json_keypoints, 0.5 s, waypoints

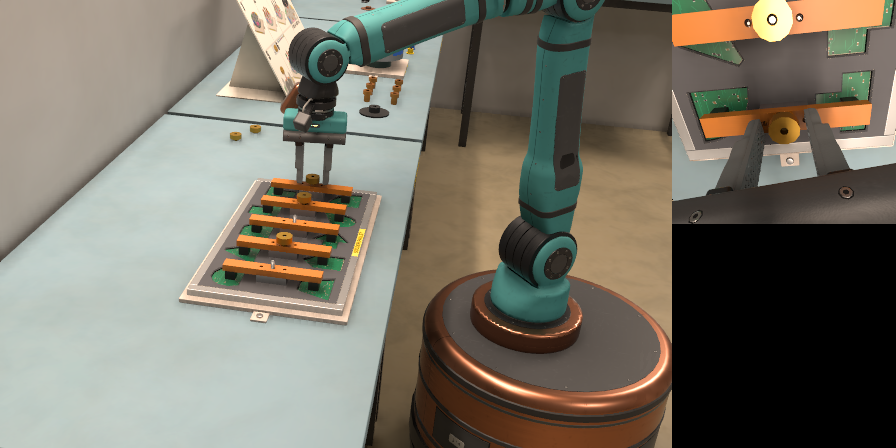R 564 309 59, 0 0 -100, 100 4 0, 36. Camera 462 1683 647, 4 -90 -44, -100 -7 6
{"arm": {"points": [563.9, 309.3, 179.0, 535.5, 307.9, 59.0, 591.9, 310.2, 58.9]}}

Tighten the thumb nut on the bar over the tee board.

{"arm": {"points": [564.2, 309.4, 179.0, 554.6, 282.5, 59.1, 573.8, 335.6, 58.9]}}
